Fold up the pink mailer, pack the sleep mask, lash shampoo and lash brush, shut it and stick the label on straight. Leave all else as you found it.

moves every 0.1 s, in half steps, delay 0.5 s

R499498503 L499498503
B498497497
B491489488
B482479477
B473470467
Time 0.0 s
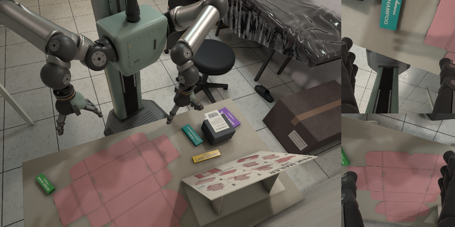C554 R427668356500600499574500567126t500425645i523574647m500574647r477574647e372593410 L525690387499600500426500433126t500576645i523426647m500426647r477426647e552604457

B466463458
B461458452
B459456449
B459455449
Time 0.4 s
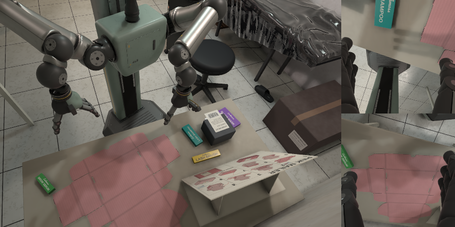C554 R418668357500600499576501565126t500425645i523574647m500574647r477574647e364593413 L517690384499600500423499436126t500576645i523426647m500426647r477426647e545604453

B462459452
L507500503 B465463457
B472470466
B480477474
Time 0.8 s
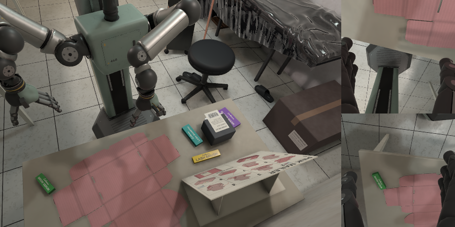C554 R368668367500600499586500551126t500425645i523574647m500574647r477574647e330593428 L470689378500600500414500449126t500576645i523426647m500426647r477426647e515604442

B490488485
hold
hold
hold
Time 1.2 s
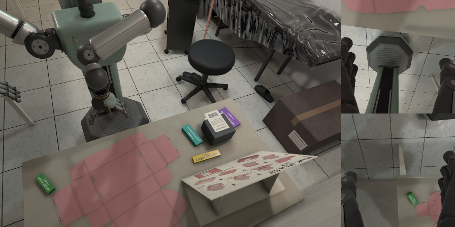C554 R333668379501600499591500541126t500425645i523574647m500574647r477574647e301593446 L436689378500600500408500460126t500576645i523426647m500426647r477426647e487604436

hold
hold
hold
hold
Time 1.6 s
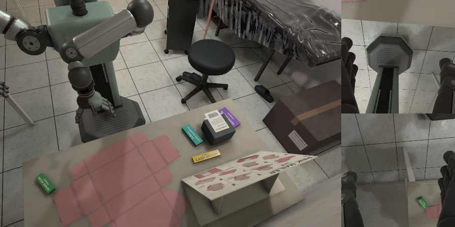C554 R330668381500600499592500539126t500425645i523574647m500574647r477574647e296592450 L433690377499600500408500461126t500576645i523426647m500426647r477426647e481604435

hold
hold
hold
R499496503 L499494503
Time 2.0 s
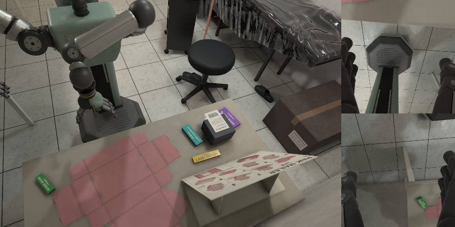C554 R329668381500600499592500539126t500425645i523574647m500574647r477574647e296593450 L432690378500600500408500461126t500576645i523426647m500426647r477426647e481604435

R499484503e501486497 L499484503e497488499
R502468503e499470496 L502470503e499472498
R502456503e501458497 L502456503e497460499
R502448503e504454499 L502448503e496456501
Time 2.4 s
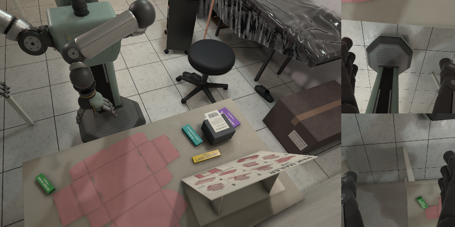C554 R329668381500600499592500539126t500425645i523574647m500574647r477574647e296593450 L432690378499600500408500461126t500576645i523426647m500426647r477426647e481604435

R501448504e506454498 L499450503e496456501
R499454503e502456496 L499456503e496460498
R501460502e499460496 L501460502e498462497
R501460502e499460496 L501460502e498462497
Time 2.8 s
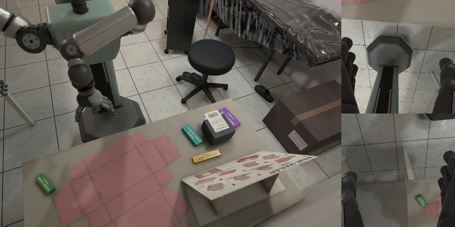C554 R329662381500600499592500539126t500425645i523574647m500574647r477574647e296587450 L432684378500600500408500461126t500576645i523426647m500426647r477426647e481598435

R502456503e501458497 L501456502e497458499
R502458503e501460497 L502458503e497460499
R501466504e497464495 L501466504e499466496
R499482503e494476492 L501482504e500478493
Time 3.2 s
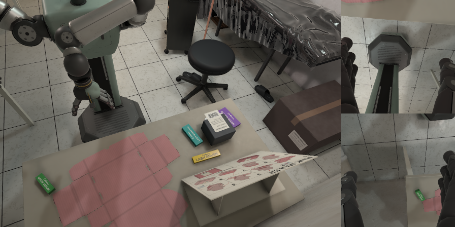C554 R329652381500600499592500539126t500425645i523574647m500574647r477574647e297577450 L432674378500600500408500461126t500576645i523426647m500426647r477426647e481589435

R501494502
hold
hold
L502496503
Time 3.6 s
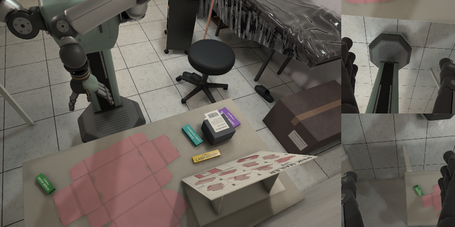C554 R329643381500600499592500539126t500425645i523574647m500574647r477574647e296569450 L432665378500600500408500461126t500576645i523426647m500426647r477426647e481580435

hold
hold
R498500501499502498500
R497504499499504496500
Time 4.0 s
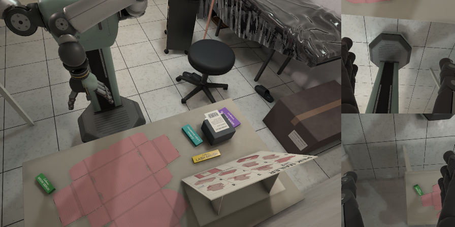C554 R329643381500600499592500539126t500425645i523574647m500574647r477574647e296568450 L432665378500600500408500461126t500576645i523426647m500426647r477426647e481579435

R496506498499504491500
R495510493498506487500
R494516492499508484500
R493520490500510483500
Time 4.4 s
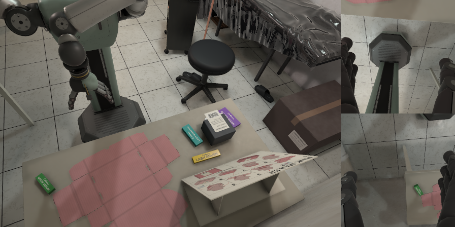C554 R329643381501600499592500539126t500425645i523574647m500574647r477574647e295568450 L432664378499600500408500461126t500576645i523426647m500426647r477426647e481579435

R495524486501512480500
R498530482500512476500e457558486
R501538480502512474500e453570481
R507544478502512474500e457574476
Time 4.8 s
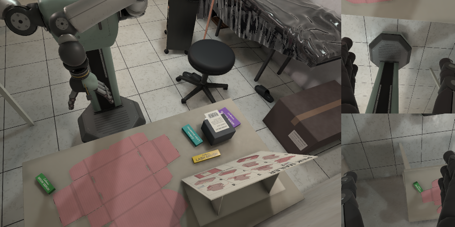C554 R328646379510599498594491534126t500425645i523574647m500574647r477574647e290573450 L432664378500600500408500461126t500576645i523426647m500426647r477426647e481579435

R515548475504512473500e462576473
R524552474505510472500e466582465
R534556472507508471500e472586459
R546558468510508472500e479588449
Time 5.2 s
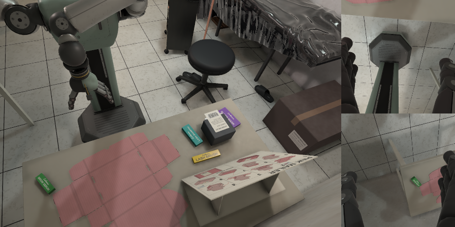C554 R327653374527596498593474526126t500425645i523574647m500574647r477574647e281585447 L432664378499600500408500461126t500576645i523426647m500426647r477426647e481579435

R558560468511506473500e489586442
R568560468510502476500e502586433
R581558469512498479500e508584424
R595556472512496482500e521576418
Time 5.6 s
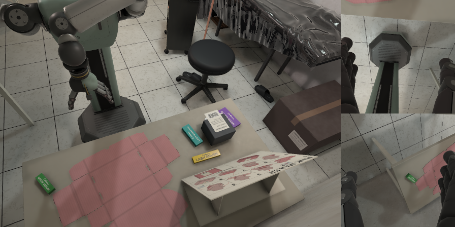C554 R334666367550587500585450515126t500425645i523574647m500574647r477574647e273603440 L432664378500600500408500461126t500576645i523426647m500426647r477426647e481579435

R602552476511494488500
R609548479510492490500
R612544484511490495500e553546411
R613538488509488499500e562528409
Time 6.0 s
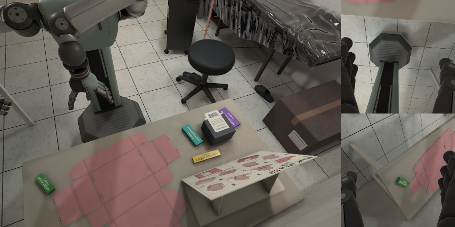C554 R350680360565576508575435509126t500425645i523574647m500574647r477574647e273622426 L432664378500600500408500461126t500576645i523426647m500426647r477426647e481579435

R616532489505486504500e573516409
R610530495505486507500e577504414
R597526497500486510500e576492424
R591522498497488514500e581482430
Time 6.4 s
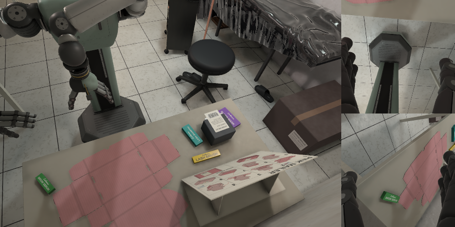C554 R371689355568571518571430508126t500425645i523574647m500574647r477574647e282635407 L432664377500600500408500461126t500576645i523426647m500426647r477426647e481579435

R581518498494488516500e581472437
R571514495491488518500e581464445
R559512491489490520500e578460454
R551508489488492521500e579456463
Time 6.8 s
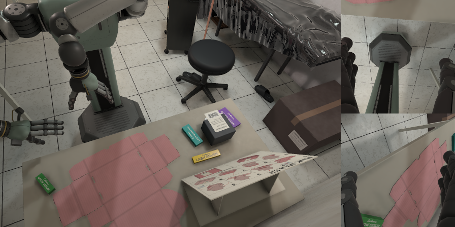C554 R395696353562573528573433514126t500425645i523574647m500574647r477574647e299636389 L433664377500600500408500461126t500576645i523426647m500426647r477426647e481579435

R541506486486494519500e573456472
R532504483485494517500e566460479
R524500481485496517500e560460485
R520496479485498517500e558458489
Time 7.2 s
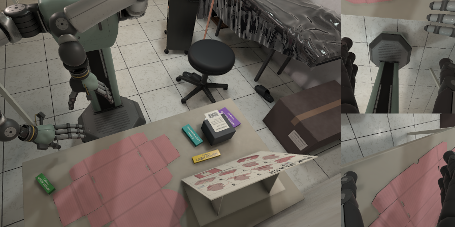C554 R411701352549582529579444523126t500425645i523574647m500574647r477574647e316629377 L432664378500600500408500461126t500576645i523426647m500426647r477426647e481579435

R514494478486498515500e552462494
R509492482486498512500e544468497
R507492485488498511500e535476498
R505492487491498508500e529478500
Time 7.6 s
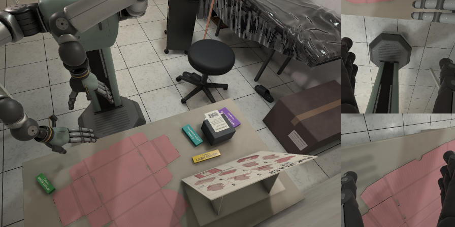C554 R418702348536591522585458532126t500425645i523574647m500574647r477574647e330619373 L432664378500600500408500461126t500576645i523426647m500426647r477426647e481579435

R503496491493500505500
R502496496495500503500
hold
hold
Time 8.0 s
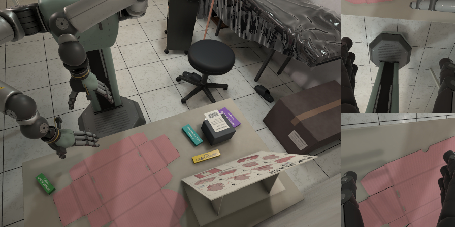C554 R420701342526596513588471537126t500425645i523574647m500574647r477574647e339612372 L432664378500600500408500461126t500576645i523426647m500426647r477426647e481579435

hold
hold
hold
R501496504
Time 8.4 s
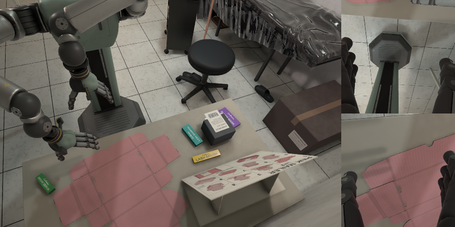C554 R420701341524597510589474538126t500425645i523574647m500574647r477574647e342610372 L432664378500600500408500461126t500576645i523426647m500426647r477426647e481579435

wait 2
R502498503
hold
R506498501 L502498503500498500500
R531506479491494501500 L512500497500490500500e498498501
R563518454482488502500 L525500490499476498500e501494504
R581524442481486504500 L534500486499454498500e507502500
R584524438479486505500 L535502488498436501500e511508498
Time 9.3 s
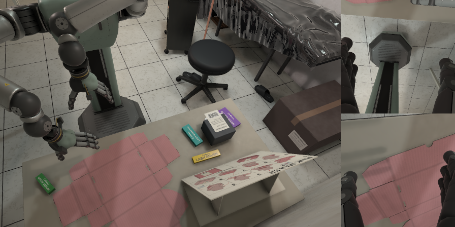C554 R420701341524597510589474538126t500425645i523574647m500574647r477574647e342610372 L432664378500600500408500461126t500576645i523426647m500426647r477426647e481579435

R582522439478484503500 L533504487498426501500e509508499
R575520444479484502500 L531504489500424500500e508510494
R548510464486490500500 L531508489500422500500e505508494
R518502488 L534512486499422498500e509514492
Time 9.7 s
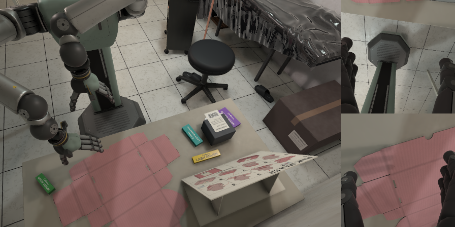C554 R430703334522597504587478545126t500425645i523574647m500574647r477574647e356611371 L436664376500600500414500449126t500576645i523426647m500426647r477426647e482578435

L536512485499422498500e512518489
L536516485500424500500e509516492
R499498503498500501500 L539520483500424500500e512522489
L541520482497424499500e516530484
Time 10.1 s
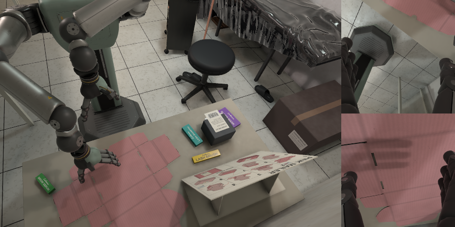C554 R447709321520598493581487557126t500425645i523574647m500574647r477574647e376615373 L443666372500600500454500411126t500576645i523426647m500426647r477426647e484579435

L547524480499422498500e513526487
L550526481500424500500e509522489
L549530479500424500500
L549536479499422498500
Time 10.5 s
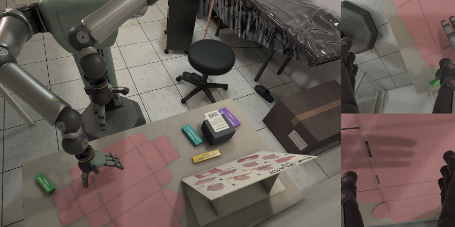C554 R447709321520598492581488557126t500425645i523574647m500574647r477574647e376615373 L452670368500600500518500402126t500576645i523426647m500426647r477426647e487583434

L547538480499424498500
L545540481497424499500e509534484
L542542483497424499500e505530487
L538542484500424500500
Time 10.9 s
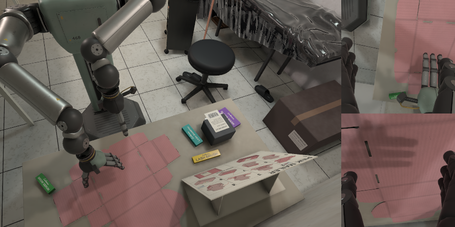C554 R448709321520598491581488557126t500425645i523574647m500574647r477574647e376615373 L461675364500600501565500424126t500576645i523426647m500426647r477426647e491588431

L539544483500422500500
L539544483497424499500
L539546486497422499500
L538548484498426501500
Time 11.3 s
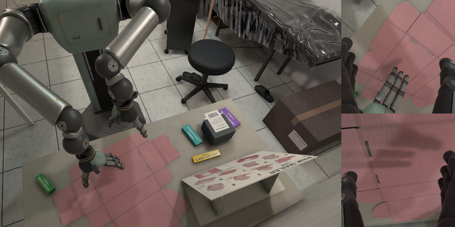C554 R448709320520598491581488557126t500425645i523574647m500574647r477574647e376615373 L472684358500600500596500472126t500576645i523426647m500426647r477426647e494596429

L545562481494452509500
R498500504 L551574479486484519500
R499512503 L538562488489498515500
R499524503 L518544498495502506500
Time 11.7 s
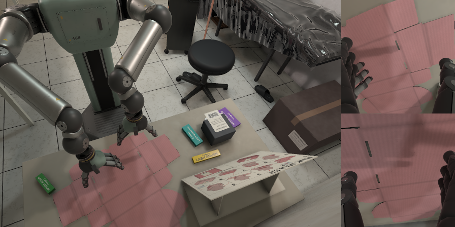C554 R447709320520598491581488557126t500425645i523574647m500574647r477574647e376615373 L480694354500600500595500530126t500576645i523426647m500426647r477426647e497607425

R497528502 L498530501
R497530502 L497528502
R499530503 L498528504
R499528503 L499528503
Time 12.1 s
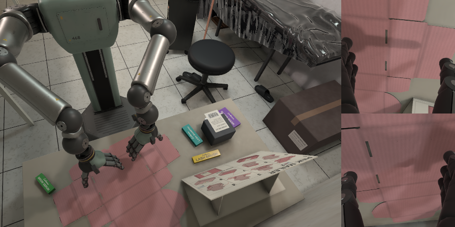C554 R447709321520598491581488557126t500425645i523574647m500574647r477574647e376616373 L490708349491599495582510557126t500576645i523426647m500426647r477426647e505619426

R499518503 L499518503
R497514502
Rt500502501
hold
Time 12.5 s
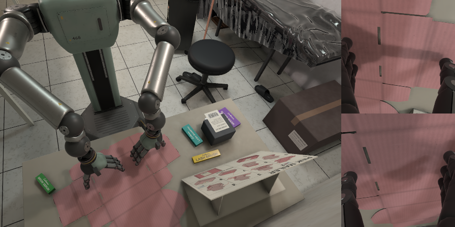C554 R447717320520598491581488557126t500425645i523574647m500574647r477574647e377620372 L491717349490599494582512556126t500576645i523426647m500426647r477426647e505623426

R498510501505502497500 L504512502t500499501
R516510506504512495500t500503501 L520510494499506506500
R538510513504522495500 L542510483499514506500t500498501
R535510530505520497500 L555510484498518504500
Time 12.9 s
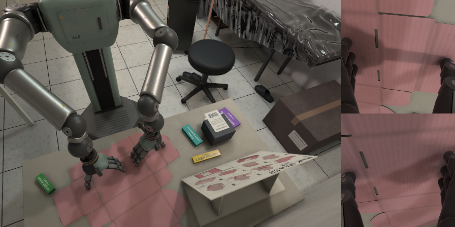C554 R448718321519598490581490558126t500423644i523574647m500574647r477574647e379621373 L491718349492599494583510555126t500576645i523426647m500426647r477426647e503624425

R517508546503512498500t500507503 L551510497496518505500
R497508556502508496500t500509504e467490491 L527510522496514505500
R485508559t500509504 L503512547
R479508561t500509504 L487512560497504507500
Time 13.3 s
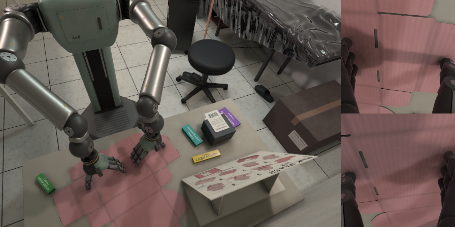C554 R451718321518598488586490551126t500420643i523574647m500574647r477574647e382622373 L495718347491600495585510552126t500577645i523426647m500426647r477426647e500625423

R478510564507504495500t500509504 L482510563t500499500
R479510561 L480510562500502507500
R479510561507504495500 L480510562
R477510562505506497500t500509504 L480510562500502507500e549496539
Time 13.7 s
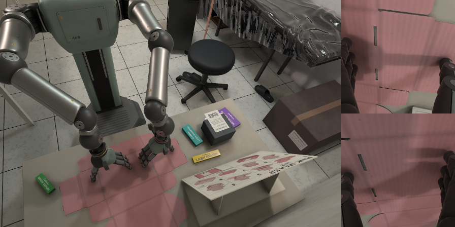C554 R453718329517598486588491546126t500421643i523574647m500574647r477574647e378619373 L500718348492600495589509544126t500575645i523426647m500426647r477426647e505624426

R478510564 L480510562t500496502
R480510562505504494500t500508503 L480508562500500507500
R479510561505506494500 L481508561500500507500t500495502
R479512561e471506496 L481508561500502507500t500494503
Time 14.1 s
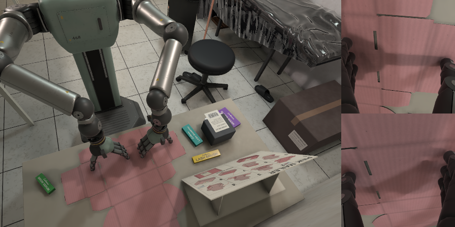C554 R449718341517598486589491545126t500423644i523574647m500574647r477574647e371617371 L497718360492600495591509541126t500577644i523426647m500426647r477426647e517621434

R480512562e476504497 L481510561t500493503
R478510564507504495500 L481510564
R480510560505506494500 L480510562500500507500t500493503
R487510541 L485510542t500493503
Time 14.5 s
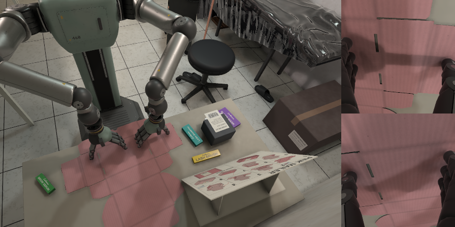C554 R445718353517598485590491543126t500425645i523574647m500574647r477574647e365617370 L493718372492600496591510540126t500578644i523426647m500426647r477426647e525619441

L494510519500500507500
Lt500492503
hold
R497510507505502494500 Lt500491504
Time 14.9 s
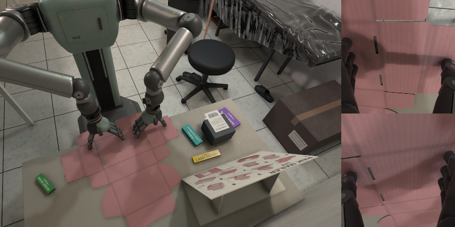C554 R440718366516598485591491541126t500425645i523574647m500574647r477574647e363615370 L489718385492600496592509538126t500578644i523426647m500426647r477426647e530619448

R495510513505506494500 L498510508499506506500
R494510523505510494500 L498510511499514506500t500491504
R493510529505512494500 L500510510498512508500
R495510528504512495500
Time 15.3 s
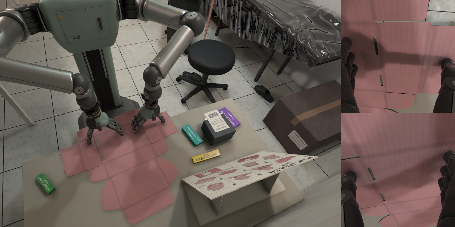C554 R440718368516598485591491541126t500424645i523574647m500574647r477574647e363615370 L488718387491600496592509537126t500577644i523426647m500426647r477426647e531619448

R498510518504508495500 Lt500492503
R500510510
hold
Rt500508503
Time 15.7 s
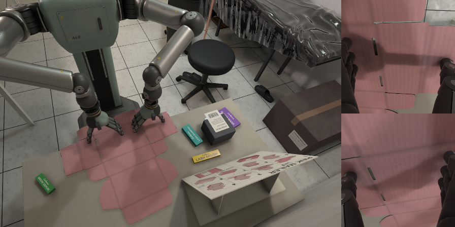C554 R439718370515598485592491537126t500424645i523574647m500574647r477574647e363616370 L488718388492600497594509532126t500576645i523426647m500426647r477426647e531619449

R500506507 L499508503t500494502i500501500m500501500r500501500
R499482506 L499488503t500494500i500505500m500505500r500505500
R501452497506504491500 L497466502t500492500i500508500m500508500r500508500
R501430466508504483500t500502501e439474503 L487462509496498501500t500491499i500510500m500510500r500510500
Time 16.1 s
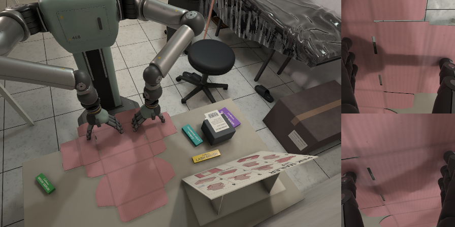C554 R438718373514598484594492534126t500424645i523574647m500574647r477574647e363616370 L488718388492600497595509531126t500575645i523426647m500426647r477426647e531619449

R498430436510504476500t500496499e417484503 L475472520493496493500t500491499i500510500m500510500r500510500
R496440413514504471500t500494498e415502503 L462482529491496487500t500492500i500510500m500510500r500510500e488480493
R495454401517504469500e425518503 L454486532490494482500t500493500i500511500m500511500r500511500
R498460397518504466500e439526503 L447490536488492479500t500494500i500511500m500511500r500511500
R500466398518504466500 L445492540488490479500t500494500i500511500m500511500r500511500e455472458
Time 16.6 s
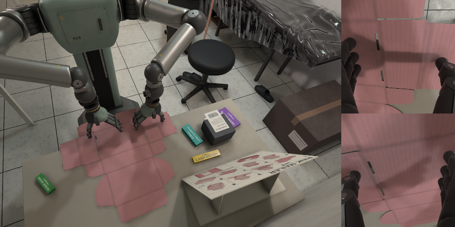C554 R439709370520597488594485532126t500430647i523574647m500574647r477574647e356612371 L488713389490599496594510532115t500567646i523435647m500435647r477435647e532617451

R499470399516504467500 L449494539489492481500t500493500i500511500m500511500r500511500e441462453
R497472403515504465500 L456494535489492481500t500492500i500511500m500511500r500511500e430454451
R497478410515504465500 L469496526493494486500t500491500i500504500m500504500r500504500e440462461
R497484410515506465500 L481500518496496491500t500490500i500505500m500505500r500505500e456476474
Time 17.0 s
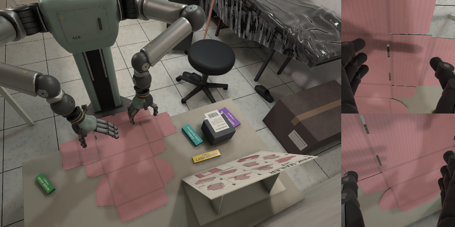C554 R439698349541591498588461526126t500425646i523574647m500574647r477574647e340614372 L479710395504599488593501536093t500559646i523448647m500448647r477448647e528612448

R498490419513508467500 L491516508t500490500e476500483
R497496432513508467500 L499530506t500500499i500501500m500501500r500501500
R495502440511510466500 L501534504t500493499i500506499m500506499r500506499
R494506448506512467500 L501532502t500500499i500501500m500501500r500501500
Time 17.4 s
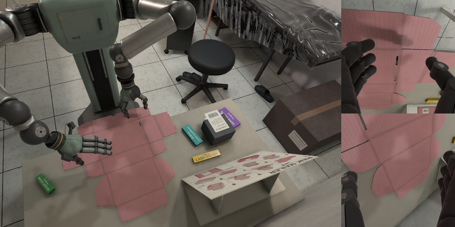C554 R439692328563577508575437517126t500425645i523574647m500574647r477574647e335621371 L469709402518597481591491541074t500551646i523459647m500459647r477459647e515603438

R492512457503514466500 L499528503t500496500
R494516463501516466500 L499522503t500497500
R494522470498518465500 L499520503i500498500m500499500r500499500
R494526473498520465500 L501518504i500498500
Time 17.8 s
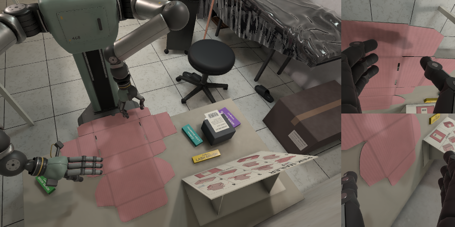C554 R438690311581558511557418506126t500425645i523574647m500574647r477574647e337632370 L468714403520596481590490542065t500545645i523462647m500462647r477462647e512605435

R494532480496520466500 L501512504
R495532486496518469500 Li500498500
R497522495496514481500 L501500502
hold
